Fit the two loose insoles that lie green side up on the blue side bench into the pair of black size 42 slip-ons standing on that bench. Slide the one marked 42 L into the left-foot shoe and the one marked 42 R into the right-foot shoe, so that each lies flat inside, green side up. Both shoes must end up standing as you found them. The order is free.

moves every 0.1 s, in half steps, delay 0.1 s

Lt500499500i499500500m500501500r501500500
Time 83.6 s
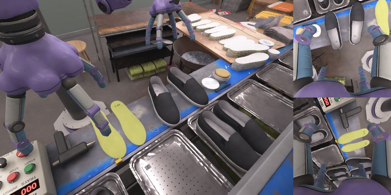C547 R453569306500600500550500586195t500390679i609500679m500609679r391500679 L525577417519593469456480413195t500610679i610500679m500390679r390500679

L504504498500502496500t500488500i488500500m500512500r512500500
L507510497499506487500i488500500m500512500r512500500
L513516494498510477500t500490500i489500500m500511500r511500500
L519518493498514468500t500494500i489500500m500511500r511500500
L526518494499518456500t500495500i489500500m500511500r511500500
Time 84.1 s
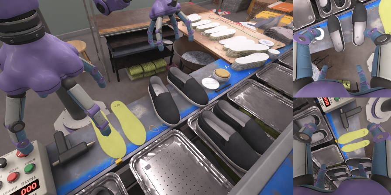C547 R453569306500600500550500586195t500390679i609500679m500609679r391500679 L528580415531589466447487416170t500595679i594500679m500406679r406500679

L533514495503520445500t500495500i489500500m500511500r511500500
L536506501508522441500t500493500i489500500m500511500r511500500
L533498504513524439500t500492500i489500500m500511500r511500500
L528490509518524439500t500492500i489500500m500511500r511500500
L525484510520522440500t500491500i489500500m500511500r511500500
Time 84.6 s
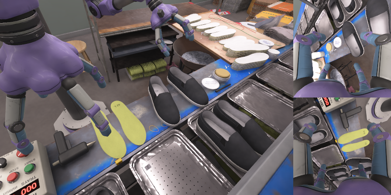C547 R453568306500600500550500586195t500390679i609500679m500609679r391500679 L538580416564568464433526431141t500584679i577500679m500423679r423500679

L520482510523522441500t500491500i488500500m500512500r512500500
L515478508526522442500t500491500i488500500m500512500r512500500
L508476507528520443500t500491500i488500500m500512500r512500500
L503478505531520443500t500490500i489500500m500511500r511500500
L496480500533520447500t500489500i495500500m500505500r505500500
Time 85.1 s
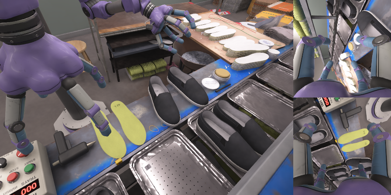C547 R453569306500600500550500586195t500390679i609500679m500609679r391500679 L542574418584539462447573457109t500569679i559500679m500441679r441500679

L490482498535520448500t500488500i496500500m500504500r504500500
L484484494535520448500t500497500
L480488490538520449500t500493498i486500497m500514497r514500497
L473494486538520449500t500495500i499500500m500501500r501500500
L467500482539520451500t500491498i490500497m500510497r510500497
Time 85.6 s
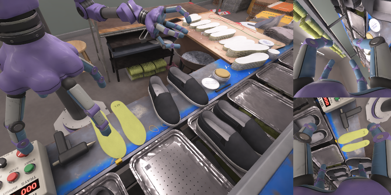C547 R453569306500600500550500586195t500390679i609500679m500609679r391500679 L538569415588512454483598495086t500556678i549500678m500451678r451500678

L462506480540520453500t500498501i506500501m500494501r494500501
L459508475540522453500i505500501m500495501
L451518472538524453500t500502501
L446524470539524455500
L441532468539524455500
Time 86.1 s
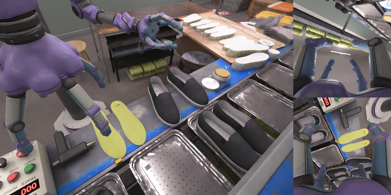C547 R453569306500600500550500586195t500390679i609500679m500609679r391500679 L525572408579496439528591531089t500555679i554500679m500446679r446500679

L436538468539526455500
L430548469539528455500
L423556468538530458500
L420562471537532461500
L418566477533532462500
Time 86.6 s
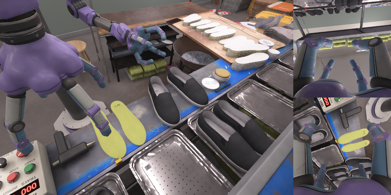C547 R453569306500600500550500586195t500390679i609500679m500609679r391500679 L505584398559494420568557546090t500555679i554500679m500446679r445500679

L418566481529532467500
L419568483528530469500
L419566487524530471500
L418566490522532472500
L418566495521532475500
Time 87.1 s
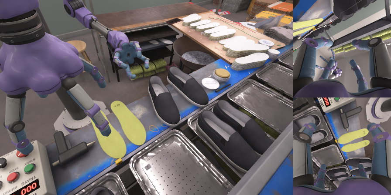C547 R453569306500600500550500586195t500390679i609500679m500609679r391500679 L482602393535501406591522534090t500555679i554500679m500446679r445500679

L418566499520532477500
L420568500517530481500
L429570496514528482500
L450574484509522487500
L475576470506512493500
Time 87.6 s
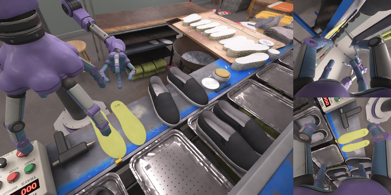C547 R453568306500600500550500586195t500390679i609500679m500609679r391500679 L461621391512511401599501512090t500555679i554500679m500446679r445500679

L493566466504506498500
L502550472
L504530485
L502512495
hold
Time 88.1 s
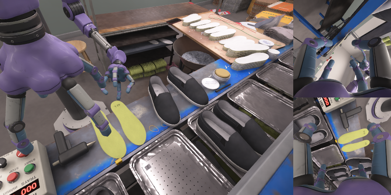C547 R453569306500600500550500586195t500390679i609500679m500609679r391500679 L461633385510512401600500510090t500555679i554500679m500446679r445500679

hold
L501500497t500499500i499500500m500501500r501500500
L502502486t500495500i495500500m500505500r505500500
L503504474
L502504466t500495500i495500500m500505500r505500500
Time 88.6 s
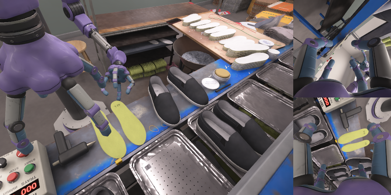C547 R453569306500600500550500586195t500390679i609500679m500609679r391500679 L461633382510512401600500510082t500551679i551500679m500449679r449500679

L503504463t500495500i495500500m500505500r505500500
L504504463t500495500i495500500m500505500r505500500
L503506465t500495500i495500500m500505500r505500500
L503504465t500495500i495500500m500505500r505500500
L503504465t500495500i495500500m500505500r505500500
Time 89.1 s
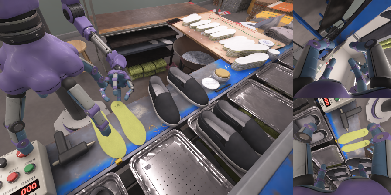C547 R453569306500600500550500586195t500390679i609500679m500609679r391500679 L462634373510512401600500510067t500543679i544500679m500456679r456500679

L504504467t500495500i495500500m500505500r505500500
L502504471t500495500i495500500m500505500r505500500
L500502482t500495500i495500500m500505500r505500500
Lt500495500i495500500m500505500r505500500
Lt500495500i495500500m500505500r505500500
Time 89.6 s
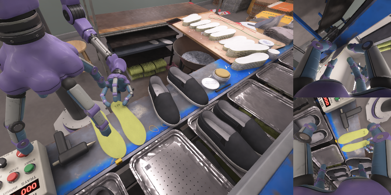C547 R453569306500600500550500586195t500390679i609500679m500609679r391500679 L463635367510512401600500510052t500535679i536500679m500464679r463500679

Lt500495500i495500500m500505500r505500500
Lt500495500i495500500m500505500r505500500
Lt500495500i495500500m500505500r505500500
Lt500495500i495500500m500505500r505500500
Lt500495500i495500500m500505500r505500500
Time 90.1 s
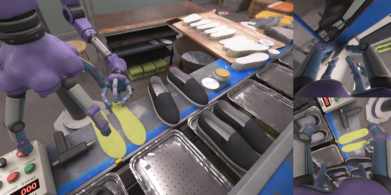C547 R453569306500600500550500586195t500390679i609500679m500609679r391500679 L463635367510512401600500510036t500527679i529500679m500471679r471500679

Lt500495500i494500500m500506500r505500500
Lt500495500i494500500m500506500r505500500
Lt500495500i494500500m500506500r505500500
Lt500495500i494500500m500506500r506500500
Lt500495500i494500500m500506500r506500500
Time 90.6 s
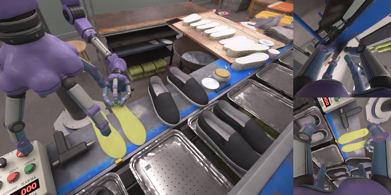C547 R453569306500600500550500586195t500390679i609500679m500609679r391500679 L463635367510512401600500510022t500520679i522500680m500478679r477500679

Lt500494499i499500499m500507499r506500499
Lt500494500m501507499r506500500
Lt500494500m501507499r506500500
Lt500495500m501506499r505500500
Lt500494499m501506499r506500499
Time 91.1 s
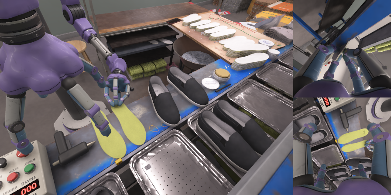C547 R453569306500600500550500586195t500390679i609500679m500609679r391500679 L463635367510512401600500510005t500511680i522500680m499487679r486500680

Lm501506499r507500499
Lt500496499m500506499r507500499
Lt500494496i491500496m500509495r510501494
Lt500483489i476500486m500523484r524501483
Lt500474481i464500475m499535471r537500470
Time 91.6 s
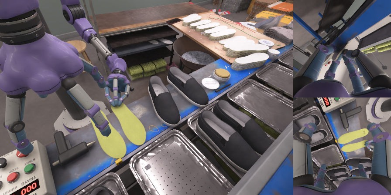C547 R453569306500600500550500586195t500390679i609500679m500609679r391500679 L463635367510512401600500510000t500508679i520500679m501492679r488499680

Lt500473480i462500473m499537469r540501468
Lr539501468
hold
hold
L504480503
L507456506
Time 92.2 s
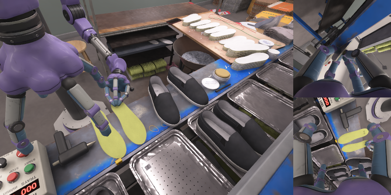C547 R453569306500600500550500586195t500390679i609500679m500609679r391500679 L463634367510512401600500510000t500506678i518501678m501492678r489499679

L512428507
L516410510
L517396512
L518392516498500501500
L524394522496498502500
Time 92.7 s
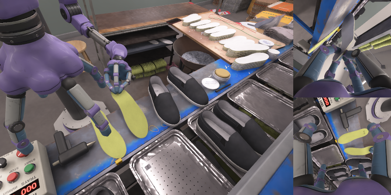C547 R453569306500600500550500586195t500390679i609500679m500609679r391500679 L467609370510513401599500510000t500506678i518501678m501492678r489499679

L530400530495494504500
L536408543493492508500
L541416554492488511500
L548428564491484513500
L552440573487482515500
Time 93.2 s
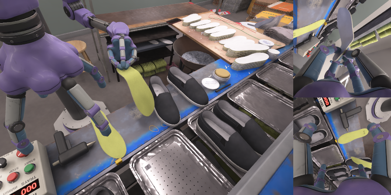C547 R453569306500600500550500586195t500390679i609500679m500609679r391500679 L477585383519509402598509519000t500506678i518501678m501492678r489499679

L555452580486480518500
L557462584487476519500
L557472584485474520500
L557482584483474521500
L553494575484474518500
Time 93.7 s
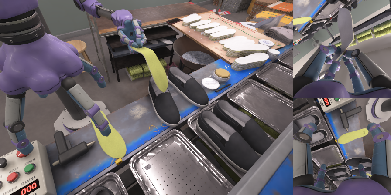C547 R453569306500600500550500586195t500390679i609500679m500609679r391500679 L493575405536503407589530535000t500506678i518501678m501492678r489499679

L546502565488476517500
L540508556488478517500
L534512548489480514500
L531516543491480513500
L530516539493482512500
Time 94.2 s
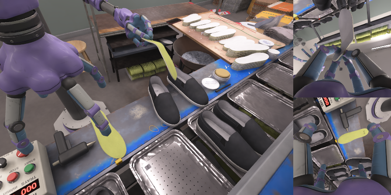C547 R453569306500600500550500586195t500390679i609500679m500609679r391500679 L503576420552500415576546546000t500506678i518501678m501492678r489499679

L526516536493484512500
L525514535492484511500
L524514533494486510500
L523514531494486510500
L521514530494486510500
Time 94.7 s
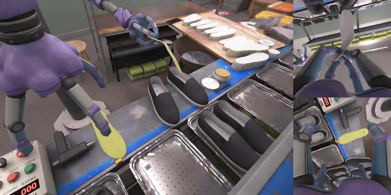C547 R453569306500600500550500586195t500390679i609500679m500609679r391500679 L510579429562501422564557552000t500506678i518501678m501492678r489499679

L521512530494486510500
L514508520495490509500
L506504508
hold
hold
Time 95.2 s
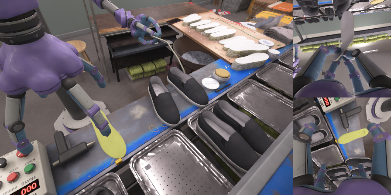C547 R452569306500600500550500586195t500390679i609500679m500609679r391500679 L513581434567502426558562554000t500506678i518501678m501492678r489499679

L502520495498498496500
L502540490496496495500
L504552485496496495500
L509556481496498495500
L515556480
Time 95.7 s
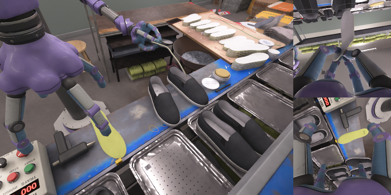C547 R453568306500600500550500586195t500390679i609500679m500609679r391500679 L514591431569497428559561553000t500506678i518501678m501492678r489499679

L517550481501500497500
L517542485503502496500
L515536489503506496500
L513522494504512503500
L513512500507518510500
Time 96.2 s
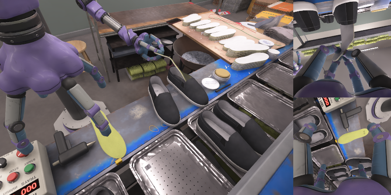C547 R453569306500600500550500586195t500390679i609500679m500609679r391500679 L518602427566497425562559551000t500506678i518501678m501492678r489499679

L520506504509524515500
L523506507509530518500
L527510510508532516500
L528514513506530513500
L529514504508526507500
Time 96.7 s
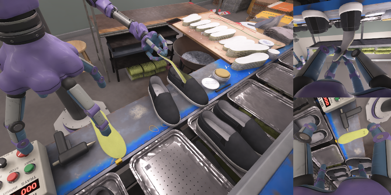C547 R453569306500600500550500586195t500390679i609500679m500609679r391500679 L523605429544509411565565539000t500506678i518501678m501492678r489499679

L529510491509522500500
L528510485507516497500
L524510484505512497500
L514506491504508498500
hold
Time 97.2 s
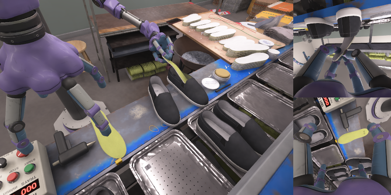C547 R453569306500600500550500586195t500390679i609500679m500609679r391500679 L529607426531514406571562533000t500506678i518501678m501492678r489499679

hold
hold
L507504497500506504500
L515508495502512510500
L521510492507516514500
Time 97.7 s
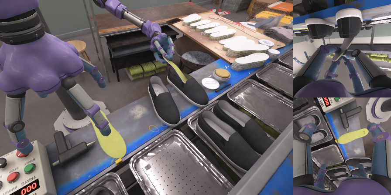C547 R453568306500600500550500586195t500390679i609500679m500609679r391500679 L531608425526516405570564530000t500506678i518501678m501492678r489499679

L523510492512518516500
L525508488515520517500
L524506484519522517500
L523502483522522514500
L523498483521518512500
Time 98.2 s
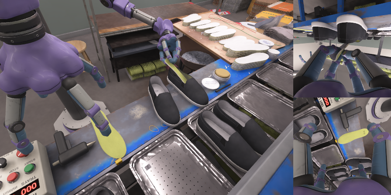C547 R453569306500600500550500586195t500390679i609500679m500609679r391500679 L536611422506531405565571527000t500506678i518501678m501492678r489499679

L519498484518514509500
L514498487513512505500
hold
L502500495504502500500
hold
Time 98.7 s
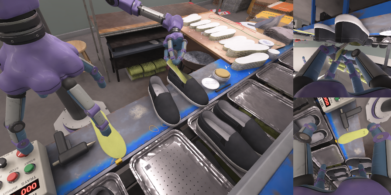C547 R453568306500600500550500586195t500390679i609500679m500609679r391500679 L539611420496541409564571529000t500506678i518501678m501492678r489499679

hold
L508500489504504498500
L516500482508510498500
L518500476510512498500
L515500475512512492500
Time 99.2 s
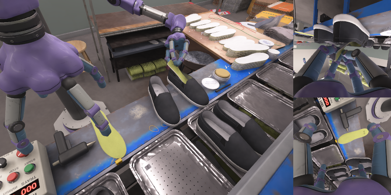C547 R453569306500600500550500586195t500390679i609500679m500609679r391500679 L541611417492545411566569529000t500506678i518501678m501492678r489499679

L510502475514514482500
L509504476516516477500
L507504477515514475500
L505504478513512476500
L504504480510510480500
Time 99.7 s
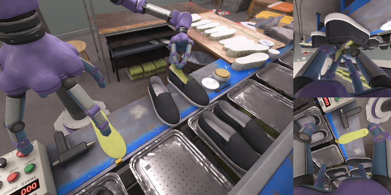C547 R453568306500600500550500586195t500390679i609500679m500609679r391500679 L543612412491558419581552528000t500506678i518501678m501493678r489499679

L504502485508506483500
L502502490
hold
L501500497
hold
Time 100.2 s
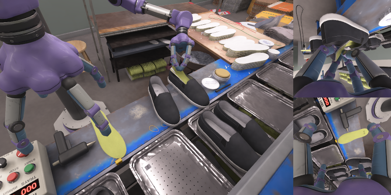C547 R453568306500600500550500586195t500390679i609500679m500609679r391500679 L543613410493561421585545527000t500506678i518501678m501493678r489499679

hold
L502506495503502496500
L504508494504504494500
L502508495
L501504497501502497500
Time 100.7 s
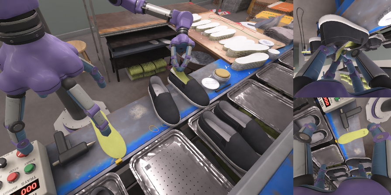C547 R453569306500600500550500586195t500390679i609500679m500609679r391500679 L544614409493563422587543526000t500506678i518501678m501493678r489499679

hold
hold
L497500499t500475482i465499474m499535471r538501469
L498498501t500485488i474499482m499524480r527501479
L497496504t500505497i493499494m499500494r504501493
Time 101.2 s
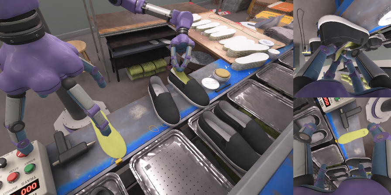C547 R453569306500600500550500586195t500390679i609500679m500609679r391500679 L544614409493563423587542526000t500506678i518501678m500493677r489499679

L494492507t500515502i507499501m500483501r487501500
L490478516t500519503i509499502m500479503r485500501
L485466525t500516503i508499502
L481462529t500507500i504499501
L479460530i501500500m500498501
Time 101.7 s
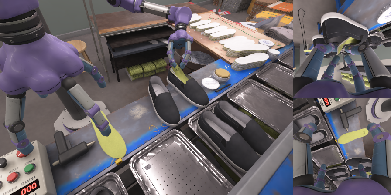C547 R453569306500600500550500586195t500390679i609500679m500609679r391500679 L540607414493563423587542527035t500527679i528500679m500472679r474500679

L483464526i499500500m500501500
L487474519
L492486511
L497496504
hold
